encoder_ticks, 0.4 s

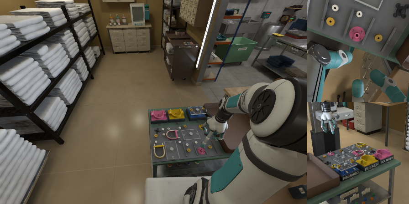R joints 27 6 130 0 45 90, 402 -177 1081, 0 0 -100, -46 -89 0, 37, tips 0 -26 147, 111 -36 131, 15 22 147, -16 21 147, -111 -36 131. Torso joints 781. Base. Camera 23 184 1731, 72 -2 -70, -2 -100 0
2361,2114,3525,2050,2555,3072,37,0,-26,147,111,-36,131,15,22,147,-16,21,147,-111,-36,131,781,0,0,2048

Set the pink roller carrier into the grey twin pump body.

2361,2106,3523,2050,2565,3071,37,0,-26,147,114,-37,128,15,22,147,-16,21,147,-114,-37,128,737,0,0,2048
